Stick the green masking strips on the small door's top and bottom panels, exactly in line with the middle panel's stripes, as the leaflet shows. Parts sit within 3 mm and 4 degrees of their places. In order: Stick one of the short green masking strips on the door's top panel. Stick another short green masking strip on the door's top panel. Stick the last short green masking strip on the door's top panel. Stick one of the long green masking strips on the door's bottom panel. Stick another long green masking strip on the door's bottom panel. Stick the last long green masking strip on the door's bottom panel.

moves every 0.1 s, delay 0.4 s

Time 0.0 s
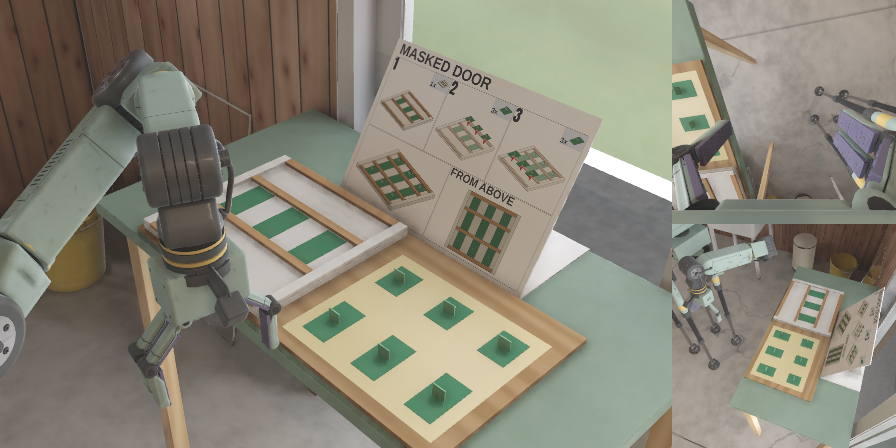C535 R472657411505600495416501446120e440620497

hold
R502501501500499500500
R510503505500493498500
R524506514499484495500e492504507
R539509526498474491500e486507512
R552513540498464488500e482510515
R560515554498457486500e476509517
R563517571498452483500e471511519
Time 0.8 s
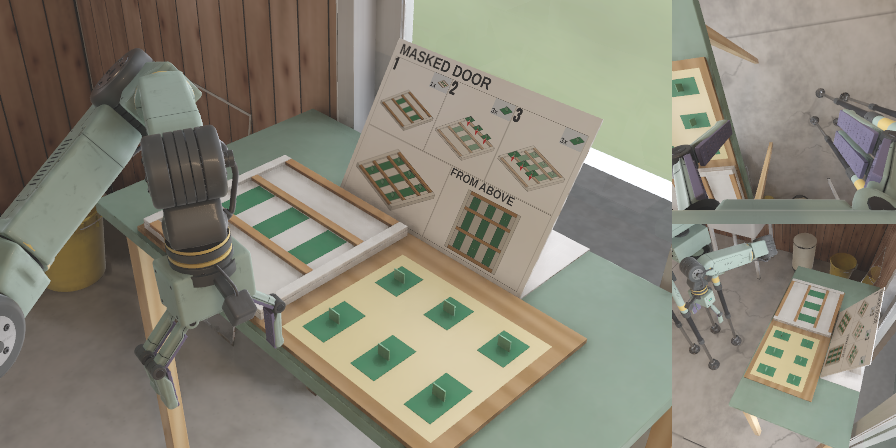C535 R474658413507600495420502441120e440620497

R560518586498451480500e466512520
R552517598499450478500e463512519
R541516604500452477500e462513517
R528514602501457478500e465513514
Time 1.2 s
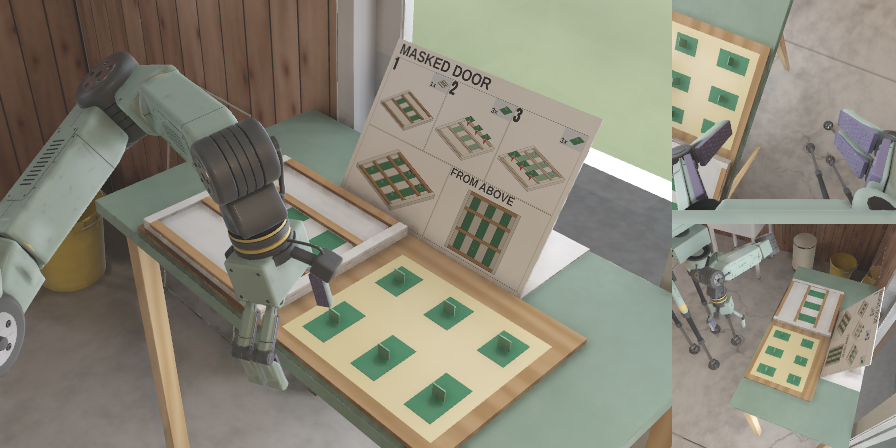C535 R496664431524597501462510408120e433623503

R517512593501463480500e467511512
R507508577502471483500e473508508
R502506559503479487500e478506506
R499503536502488491500e486504503
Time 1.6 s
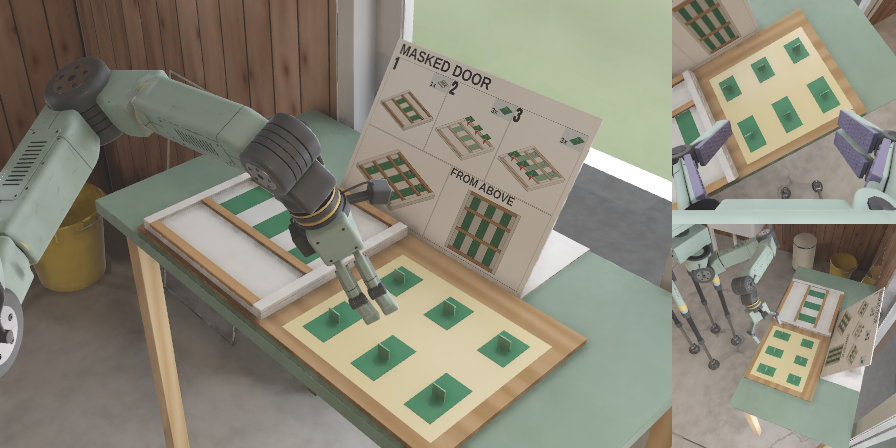C535 R515671470543587523531509406120e420628510

R499501517
R499500504501498499500
hold
hold
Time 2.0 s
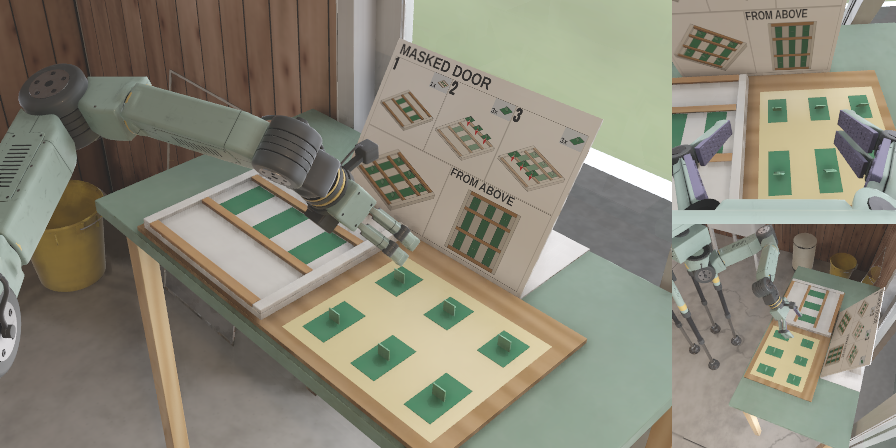C535 R518674497548578541563502422120e409632514

R502503502500500500460
R504506505500500500460
R506512507500500500460
R507516508500500500460
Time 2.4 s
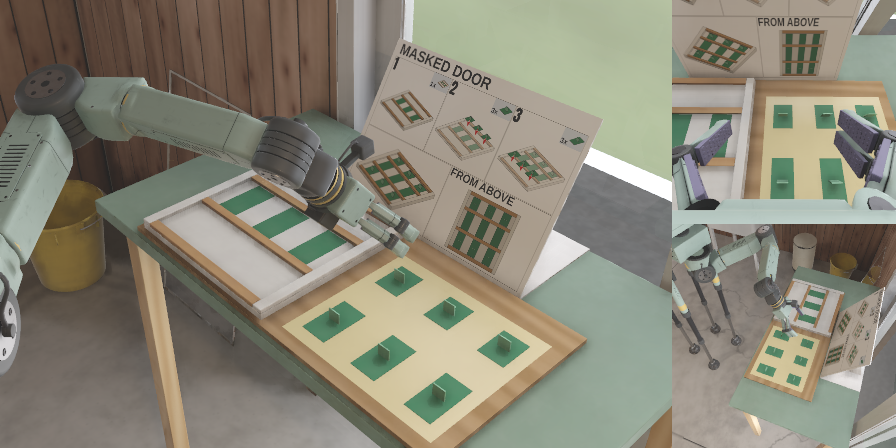C535 R518675501548576544567500426120e407632514

R507521509500500500460
R507521509500500500460
R507522508500500500460
R506522506500500500460
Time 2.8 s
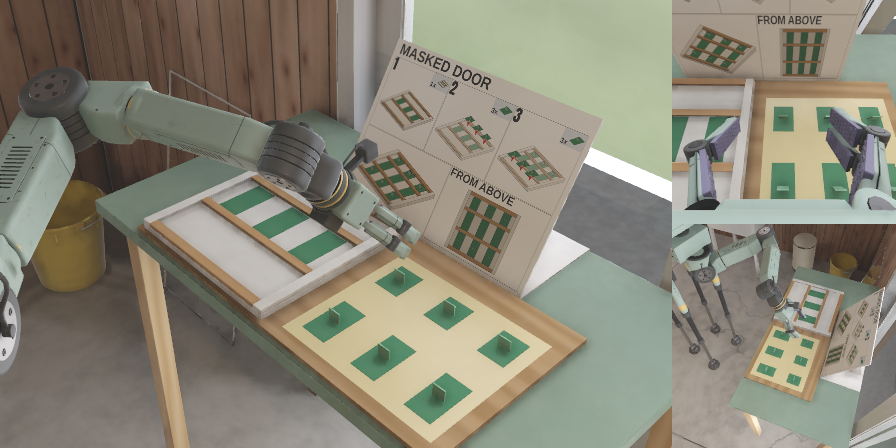C535 R520678503548576544567500426101e408634514

R505520505500500500465
R503516504
R502511503
R501507502
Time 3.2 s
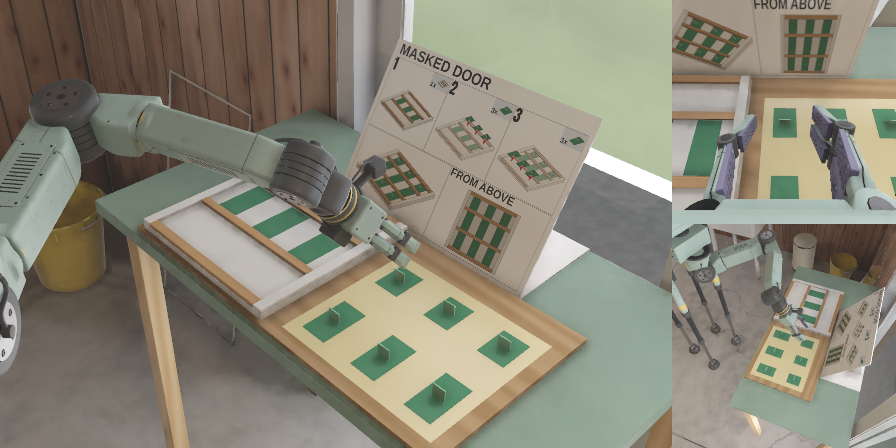C535 R523687507548576544567500426064e410638515

R501504502
R501502501
hold
hold
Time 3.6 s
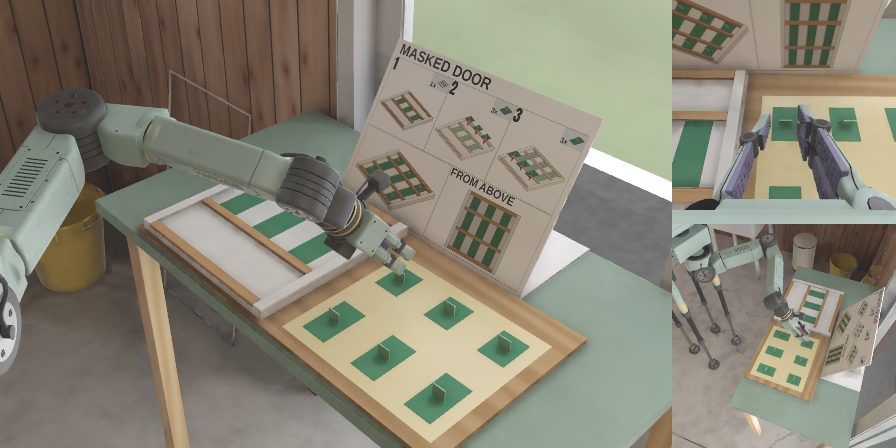C535 R524693508548576544567500426034e411642516

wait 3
R506514504
R512526507
R511525507
R507513504
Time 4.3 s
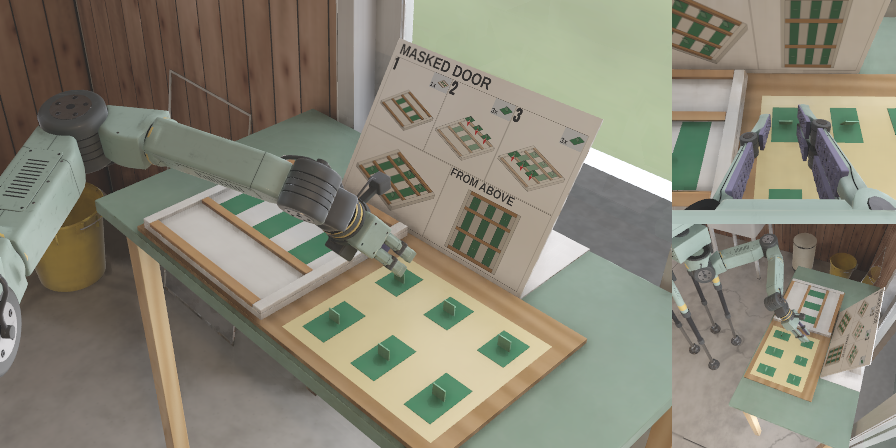C535 R524694509548576544567500426034e411643516

hold
hold
hold
R500500501500500500466
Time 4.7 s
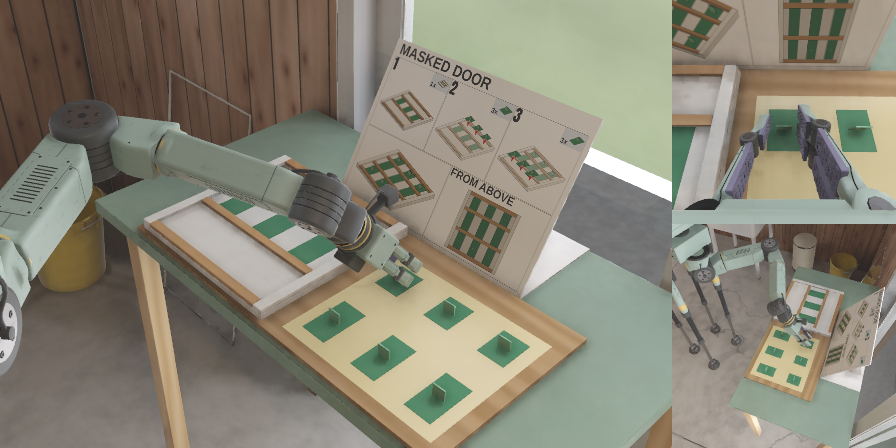C535 R527701511548576544567500426034e414647516

hold
R500500500
hold
hold
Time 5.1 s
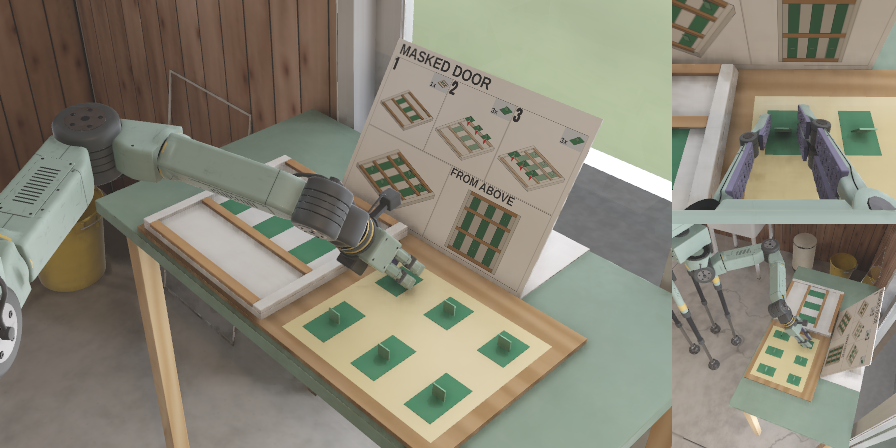C535 R528702511548576544567500426034e414648516

hold
hold
hold
hold
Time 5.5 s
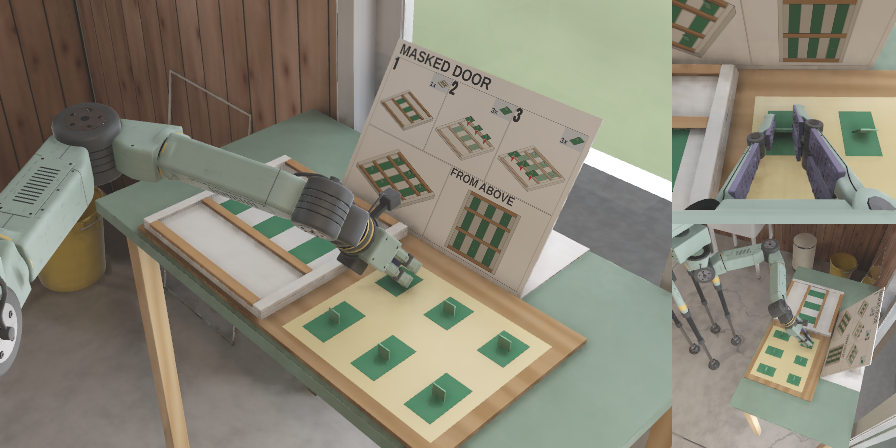C535 R528702511548576544567500426021e414648516

hold
R506497493510500509500
R510494488519500517500
R511493487517501515500
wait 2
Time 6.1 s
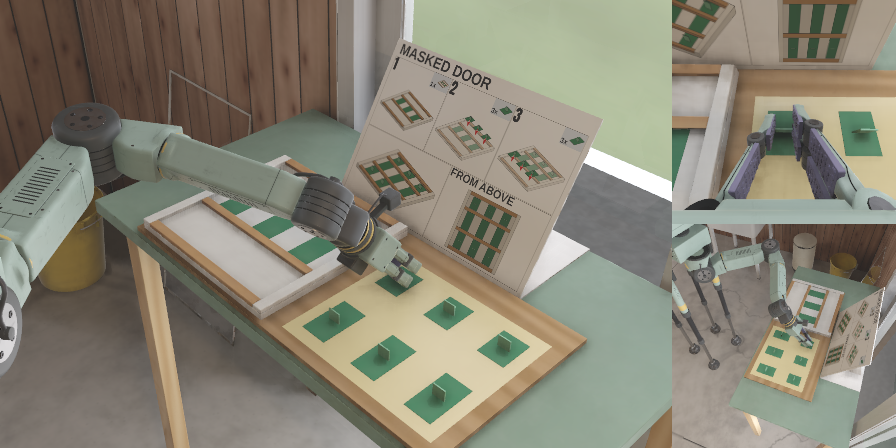C535 R528702511547576544567501426021e414648516

R499497501502500501500
R497498503
hold
R497499505501499500500
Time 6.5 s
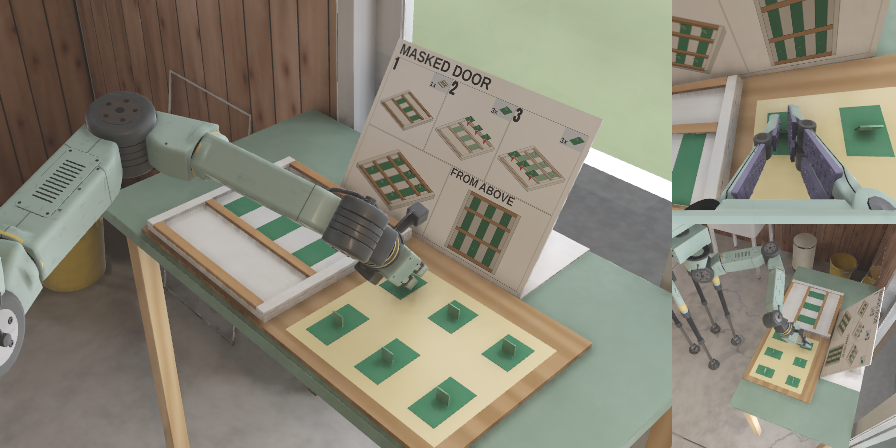C535 R532701507536574557565524428010e429641511

hold
hold
R500500500500500500500
hold
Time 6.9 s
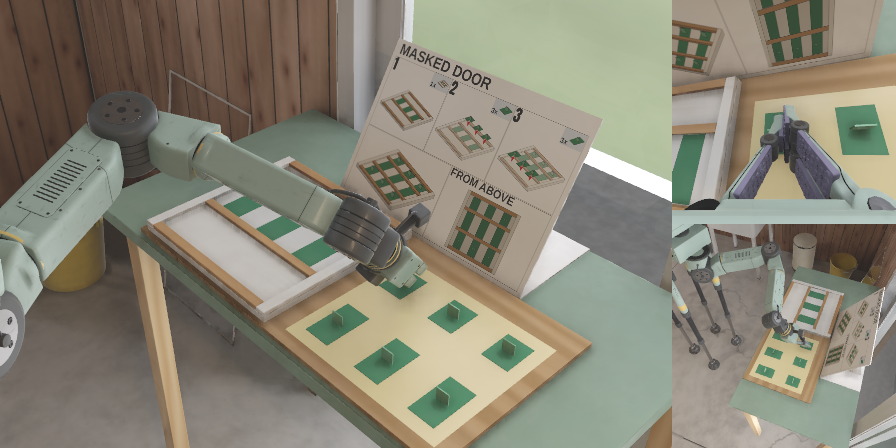C535 R532701506536574557564525428000e430641510

hold
hold
hold
R499500501500500500540
R499500501500500500540
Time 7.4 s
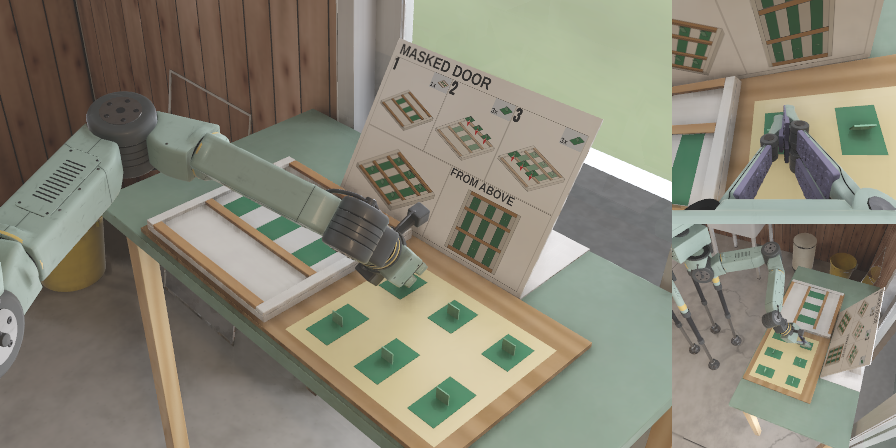C535 R532701506537574557564524427000e429641510

R499500501500500500540
R500500500500500500540
R501500500500500500535
hold
hold
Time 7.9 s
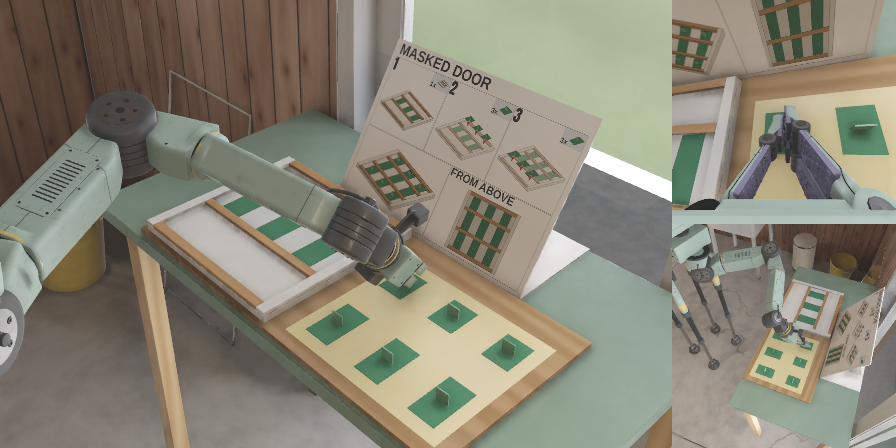C535 R532701507536574557564524427001e429641511

hold
hold
hold
hold
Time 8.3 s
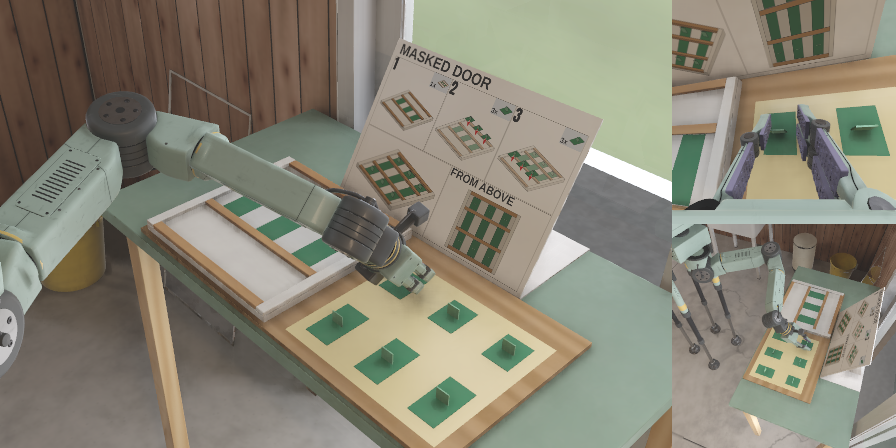C535 R532701507536574557564524427033e429641510

hold
R499496500499500499500
R498487499496500496500
R494480500493499494488
R485478501492499493500
R480484503492500493500
R482495504491500492500
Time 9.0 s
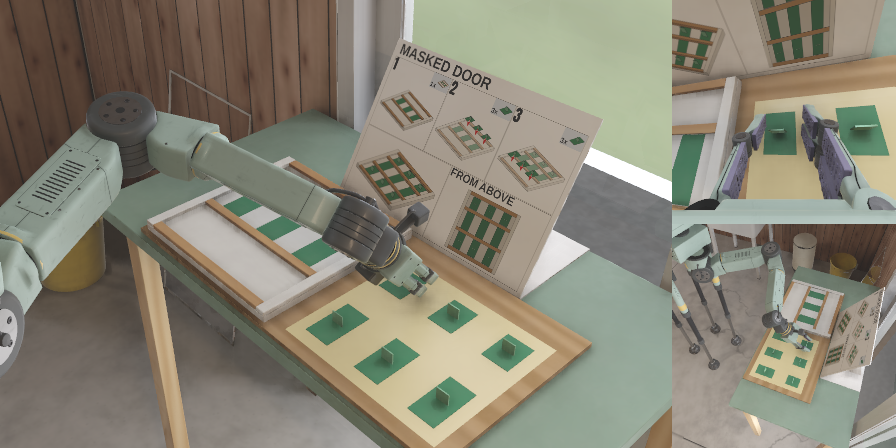C535 R532701507536574557564524427046e429641511

R490505504492499494500
R496507502
R500503500499500499500
R500501500
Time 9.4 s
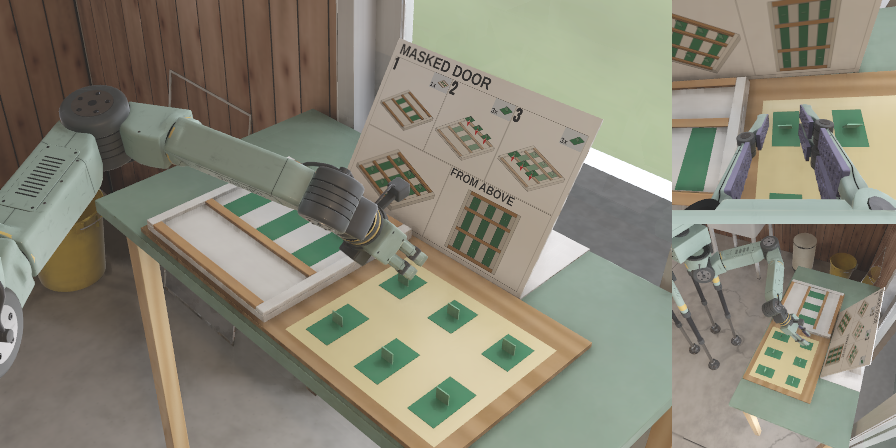C535 R527692507544575549567510426035e418640514

hold
hold
hold
hold
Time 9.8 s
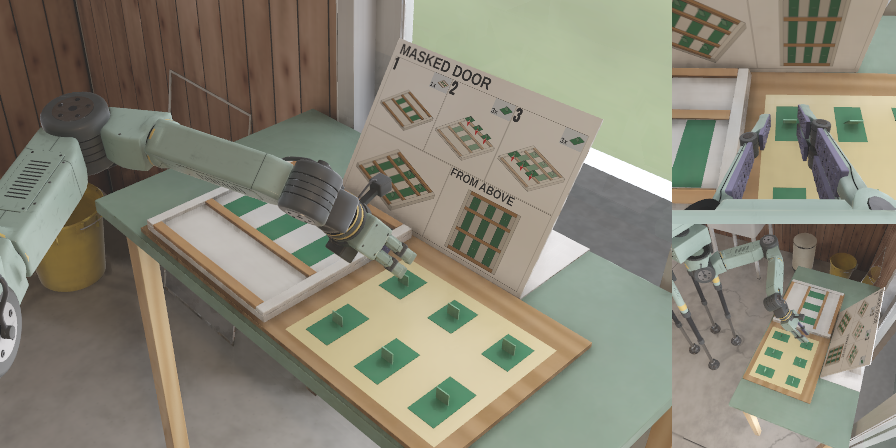C535 R524694508548576544567501426034e412644516

R505505499500501500500
R509510498
R512517501
R511519505
R507516507
R504509504
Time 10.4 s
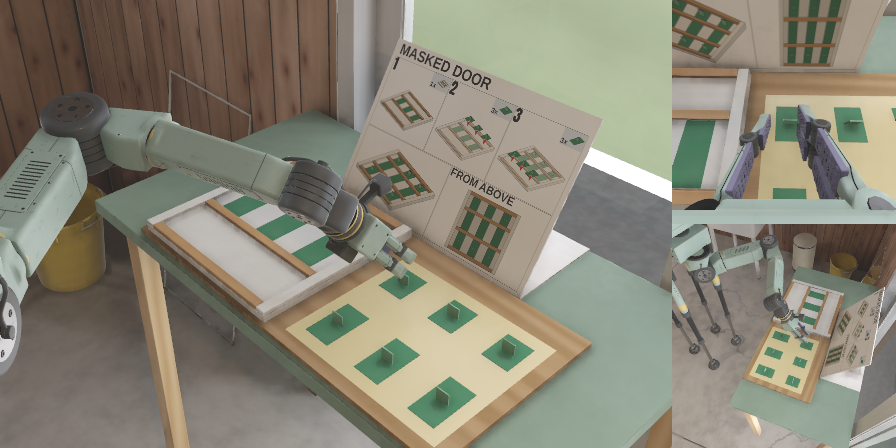C535 R525695508548576544567500426034e412644516

R502504502
hold
hold
R500500500500500500466
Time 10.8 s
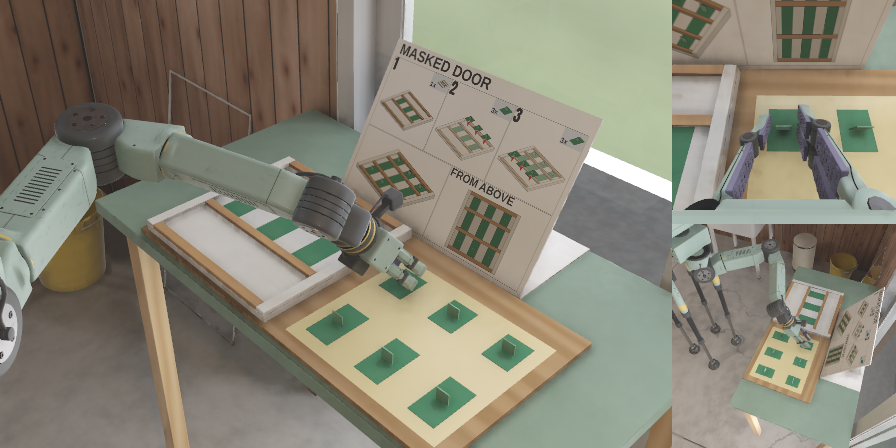C535 R529701509548576544567501426034e416648516

hold
hold
hold
hold
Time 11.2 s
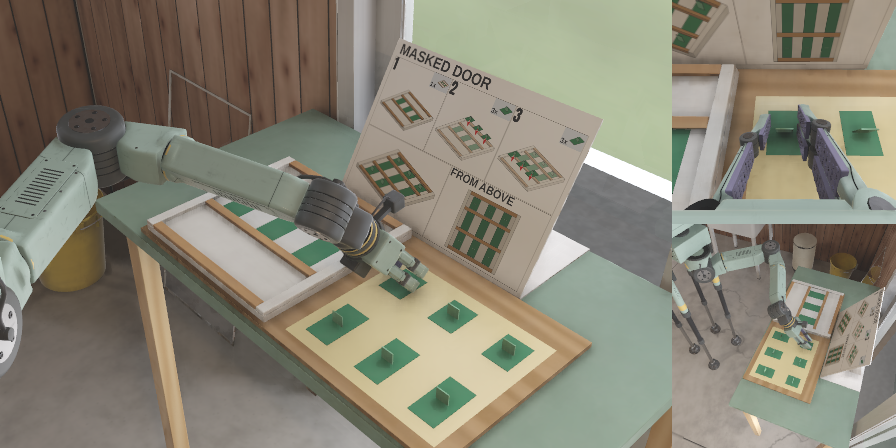C535 R530703510548576544567501426034e416649516

hold
hold
hold
R505497494511500510500
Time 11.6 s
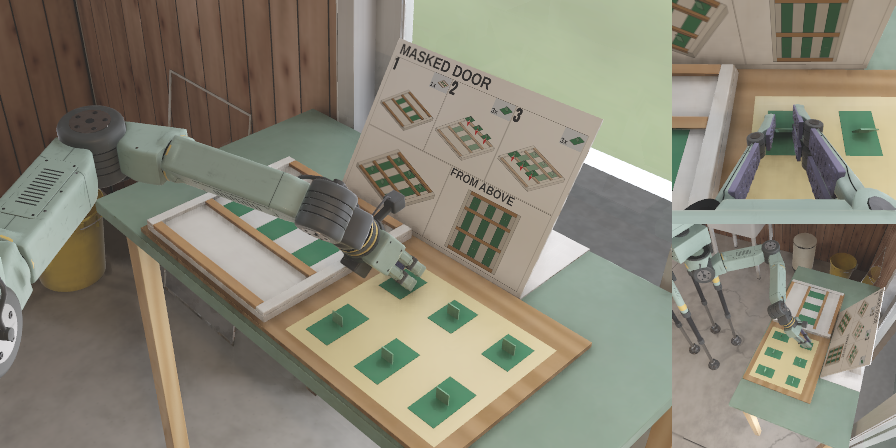C535 R530703510548576544567500426022e416649516

R510494488520500518500
R511493488517501515500
R508494491508501506500
hold
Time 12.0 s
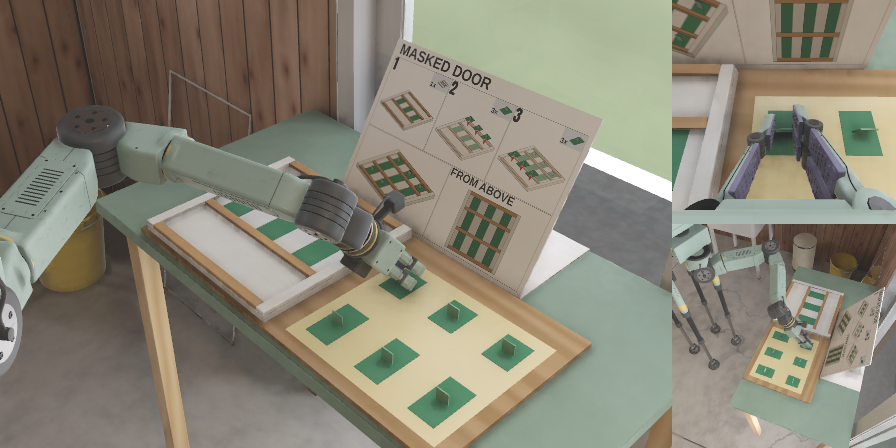C535 R530703510548576544567501426021e416649516

hold
R498499501500500500540
R499501502500500500540
R500502501500500500540
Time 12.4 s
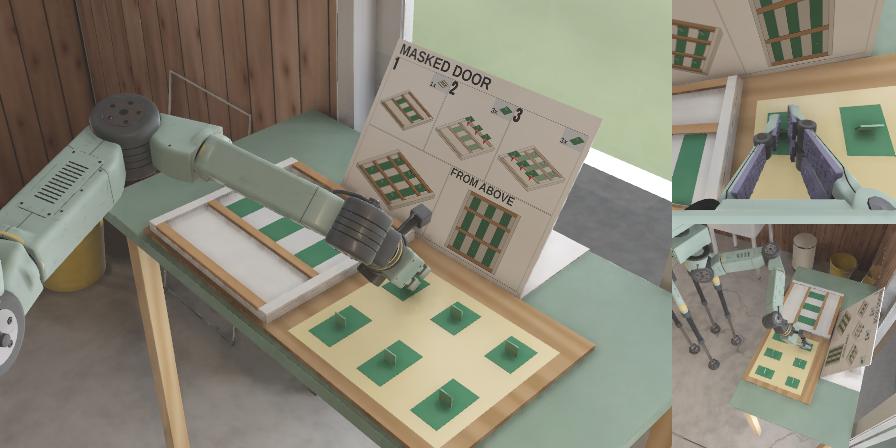C535 R533701506535574558564526428005e430642510

R501500500499500501539
R500493499492499502500
R498485500485498503511
R494481503481498504500
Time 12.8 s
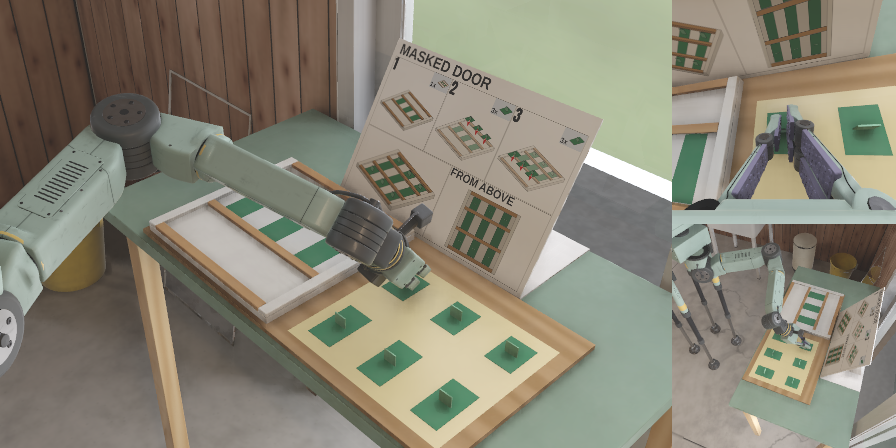C535 R533701506535574558564526428010e431642510

R490481507480498504500
R490491507480498504500
R493501506481498504500
R497506503488499503500
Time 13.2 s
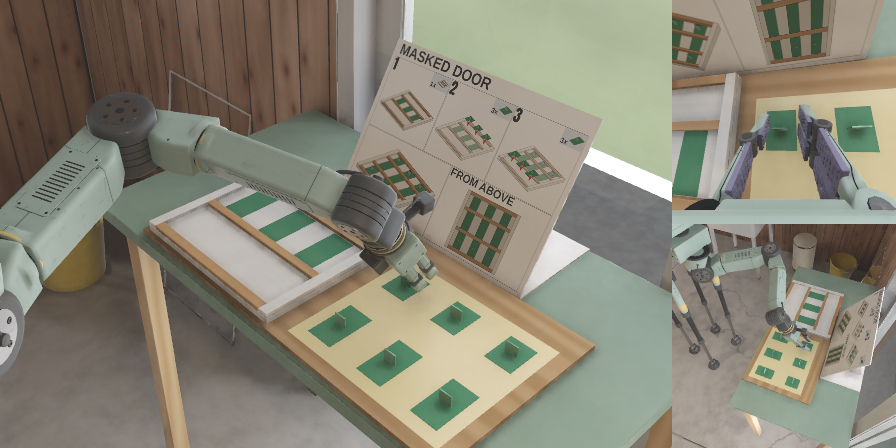C535 R532697506532582547565518426034e429641510

R499504502
hold
hold
hold
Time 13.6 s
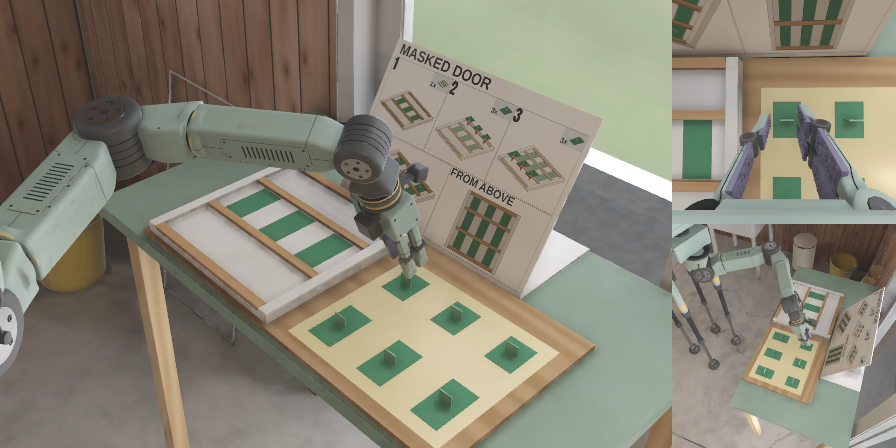C535 R529694508527593527566503425034e425643512

R500501500
hold
hold
hold
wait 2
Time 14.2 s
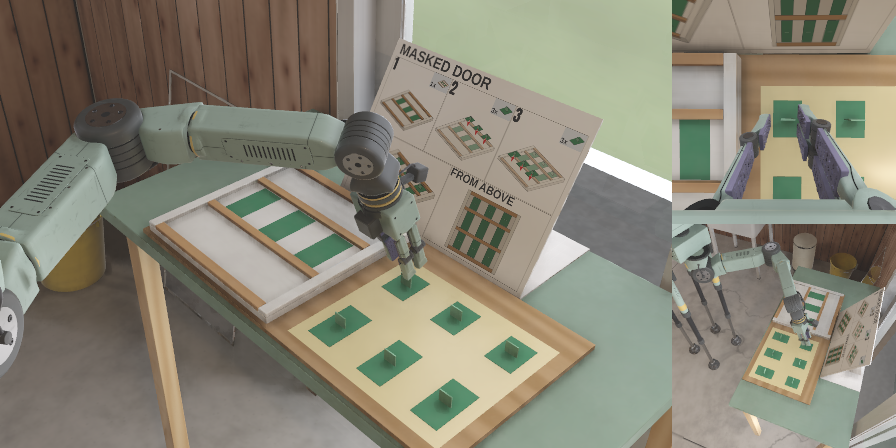C535 R529695509526594523566500425034e425645513

R501500500
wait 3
R503504498
R506508498
R507515500
R506518503
R504516503
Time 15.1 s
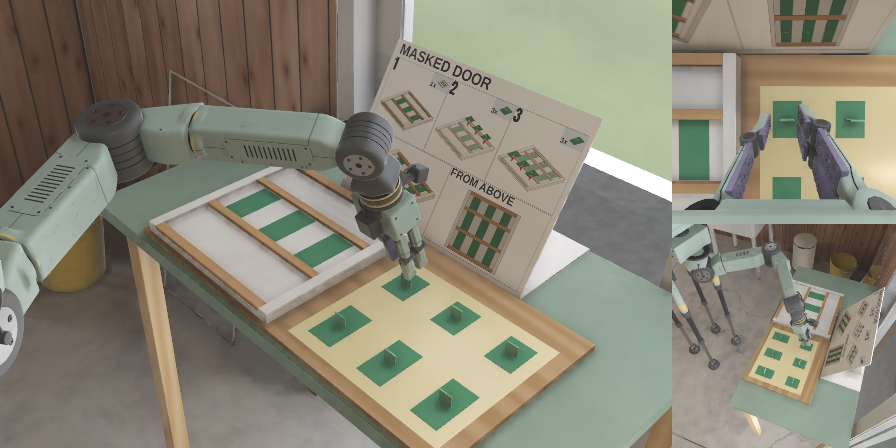C535 R529696509526594523566500425034e425645513

R503510502
hold
R500501500
R499500500499500500466
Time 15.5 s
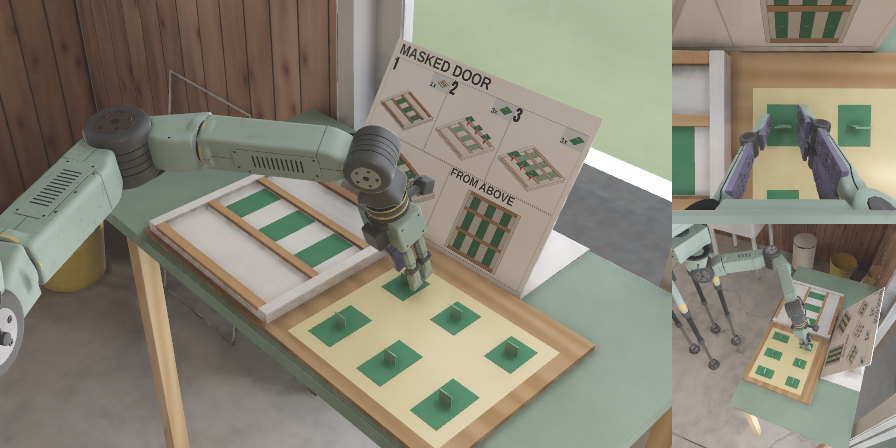C535 R532702509525594523566500425034e427647512

hold
hold
hold
hold
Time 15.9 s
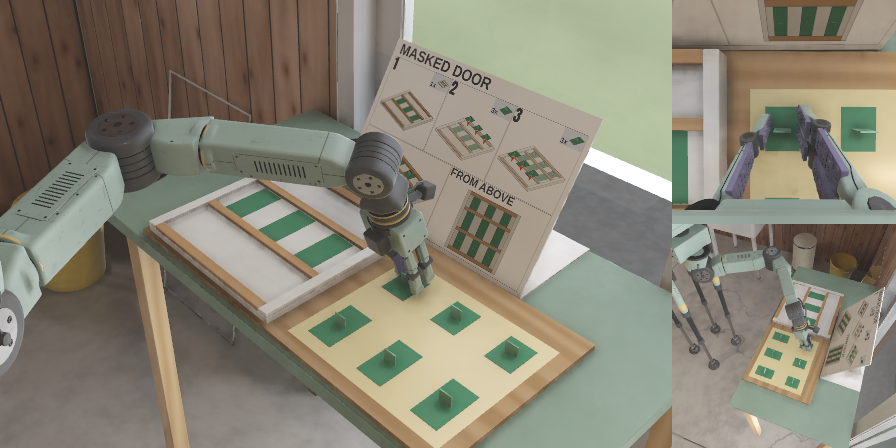C535 R532703509526594523566500425034e428649512

hold
hold
hold
R507497492513500512500
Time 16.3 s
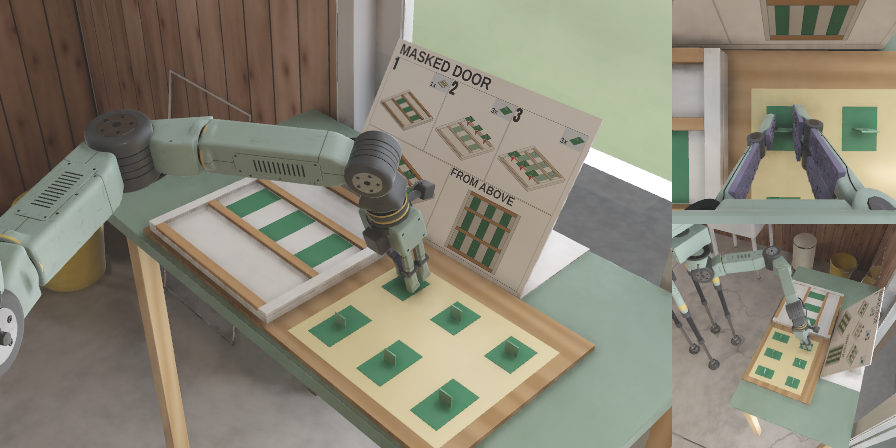C535 R532703510525594522566500425021e427649512

R512494486524500521500
R513493486521500517500
R508494491
R503495497503501501500
hold
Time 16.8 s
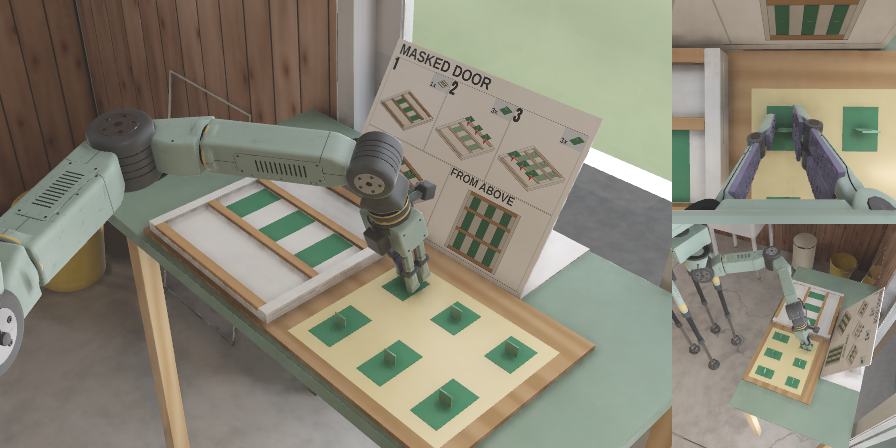C535 R532703509520594527566507426022e431647510

R497497503502500501540
R498499502501499501540
R500502500499499500540
R502503498499500500535
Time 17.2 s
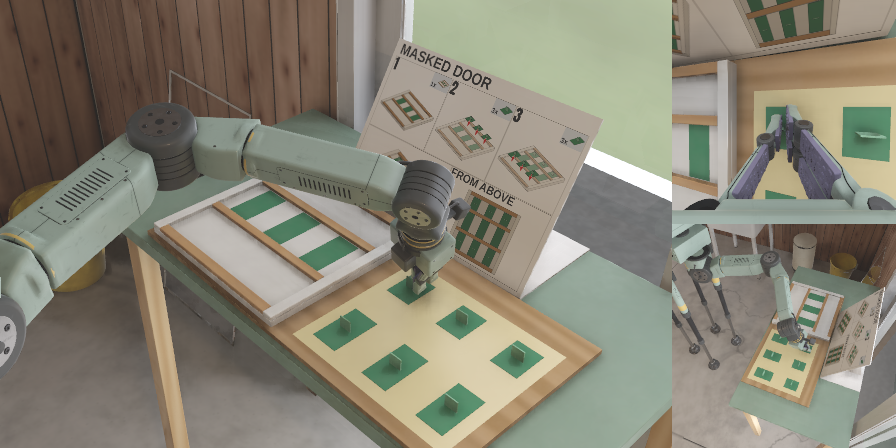C535 R536702505507590543563529428002e445641502

R501500499499500500500
R500491499496500497500
R498483500492500493496
R490478504490500490500
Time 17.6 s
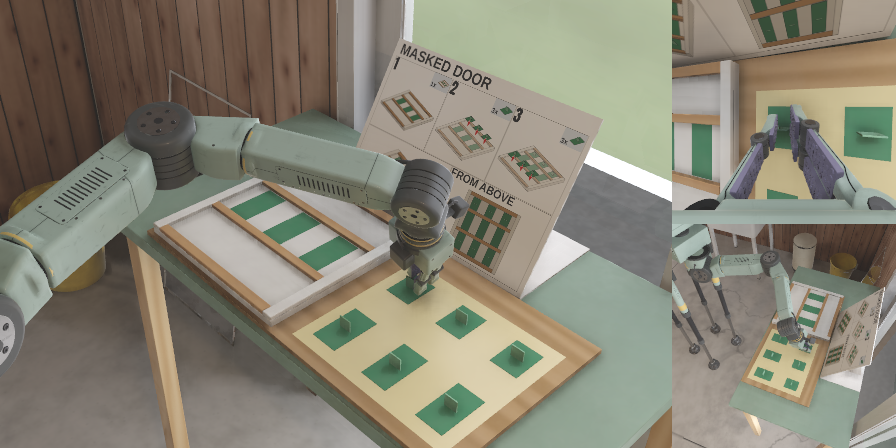C535 R536702505507590544564530429015e444641503

R484480507490500490500
R484491508490500491500
R489502506490500492500
R495506504493500495500
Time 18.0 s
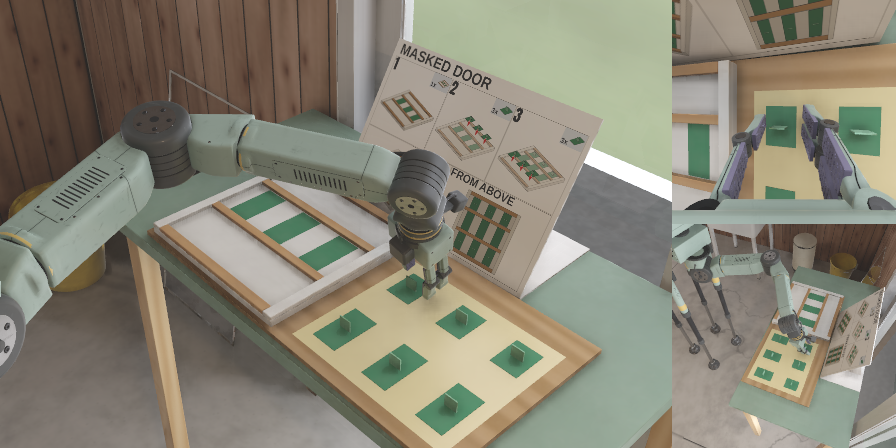C535 R536700505509591540564525428046e442641504

R499503501
hold
hold
hold
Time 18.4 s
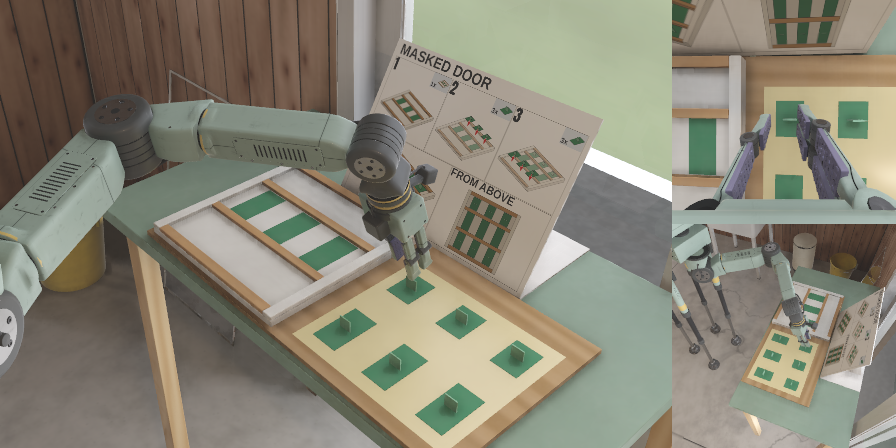C535 R531694507522594527567505426033e428643511

hold
hold
R504504497500501499500
R509509495
R509516498
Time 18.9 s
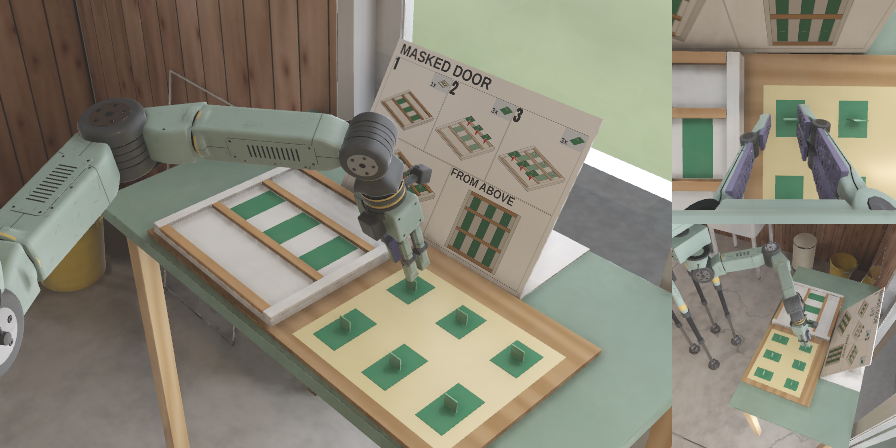C535 R530695508525594523567500425033e426644512

R507519502
R503517503
R502509502
R501504501
hold
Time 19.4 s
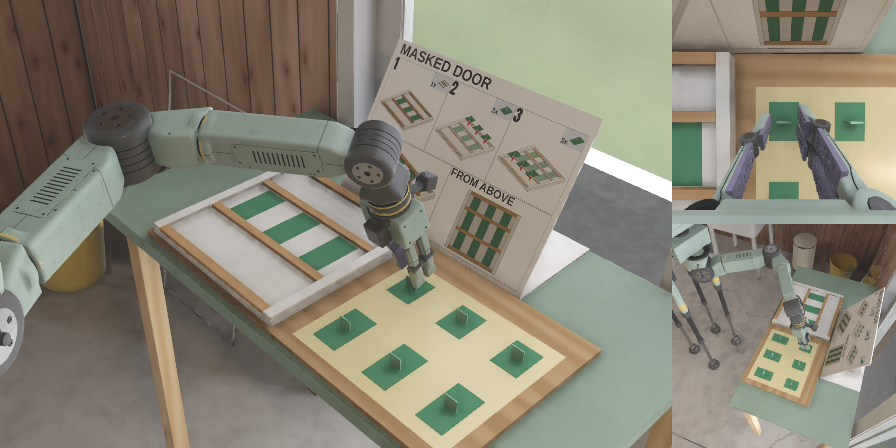C535 R533699507526594522566500425033e428646512

hold
R500500500500500500467
hold
hold
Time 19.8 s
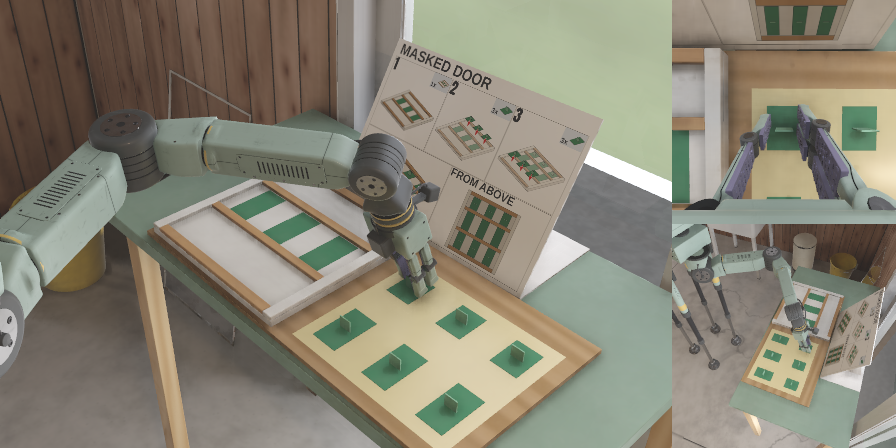C535 R534703508526594522566500425033e429648512

hold
hold
hold
hold
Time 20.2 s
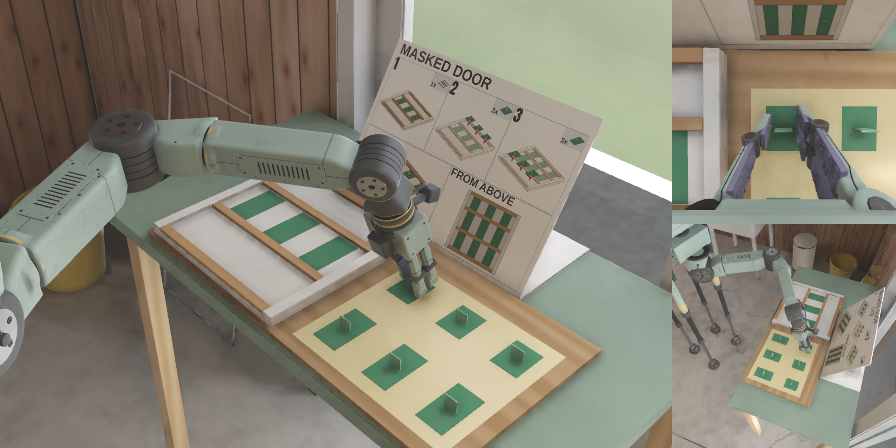C535 R534704508526594522566500425028e429648512

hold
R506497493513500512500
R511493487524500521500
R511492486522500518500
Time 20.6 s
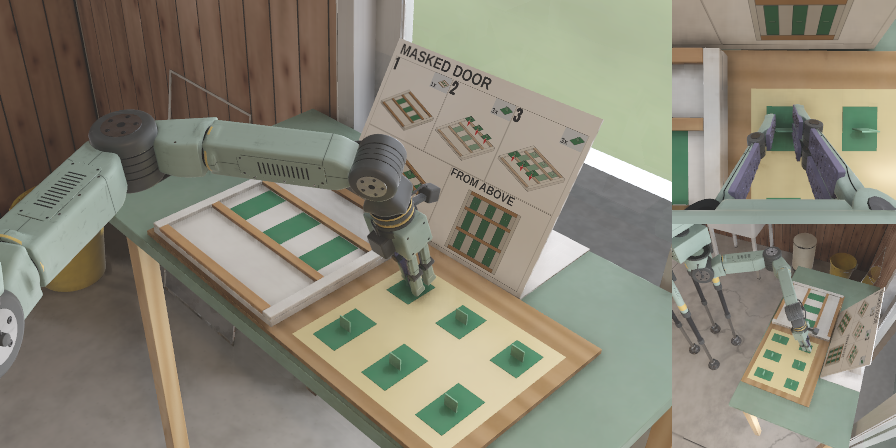C535 R534704508526594522566500425021e429648512

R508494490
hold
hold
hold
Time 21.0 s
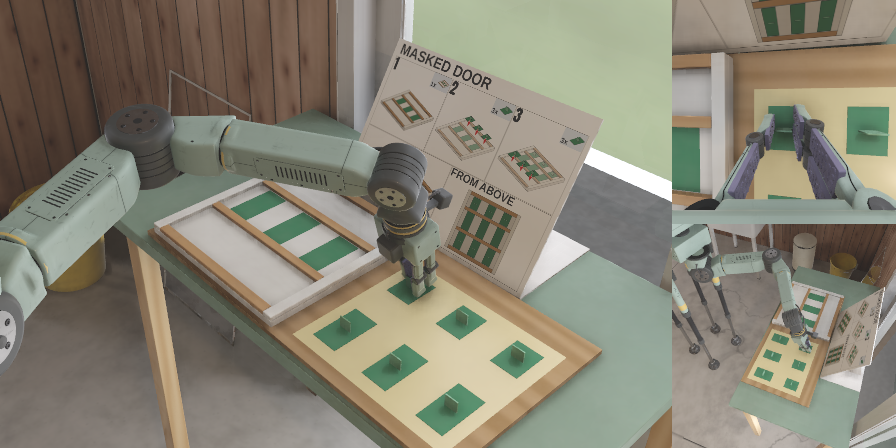C535 R535703507512592536565520427023e439643506

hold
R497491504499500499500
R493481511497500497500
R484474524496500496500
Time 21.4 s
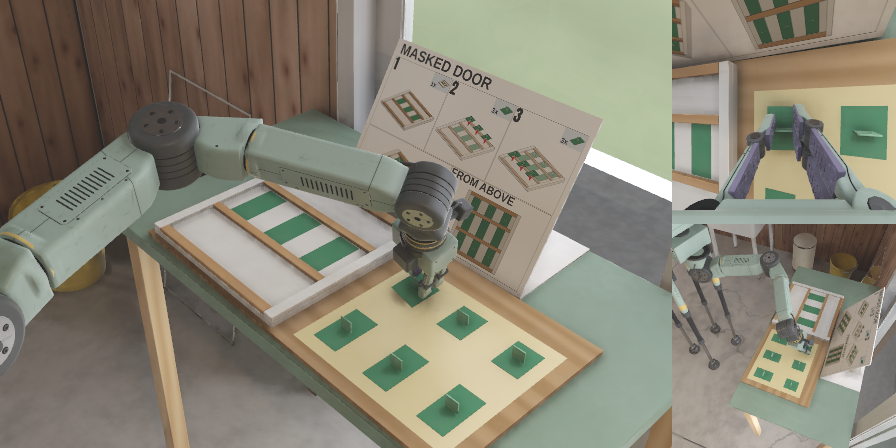C535 R537701504507589544563530429022e446641502

R477476535495500496500
R473482542495500497500
R470486545496500497500
R469490546496500497500
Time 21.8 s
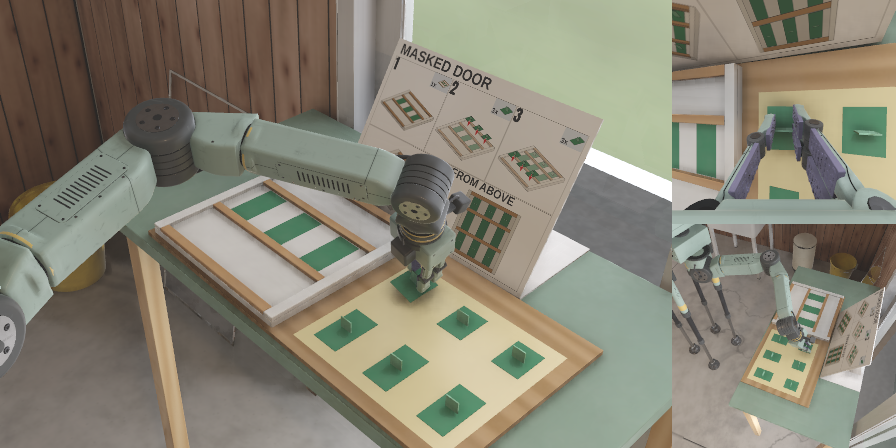C535 R536698506508590543564528428021e443639503

R470492546496500496500
R470494546496499496500
R470496546496499496500
R469498547496500497500
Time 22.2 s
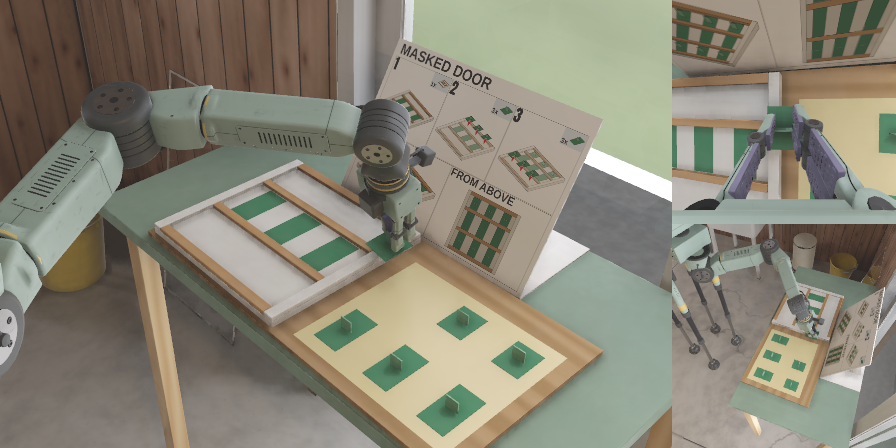C535 R527690519512592538565521427021e427637510

R468500547496500497500
R470501546496500496500e472513505
R470504546496499496500e476514504
R469506547496499496500e479514503
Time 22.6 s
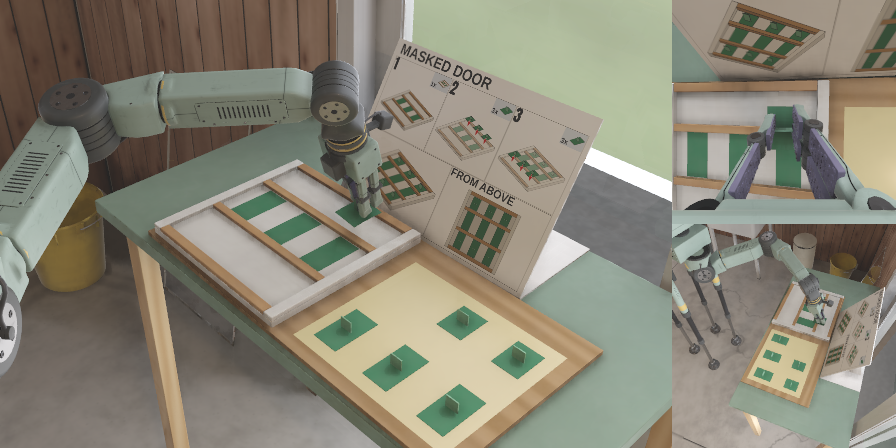C535 R513687540518593532566512426021e412638515

R470509545497500497500e483513502
R475512538498500498500e490512502
R481514529e493510501
R488514519e497508501
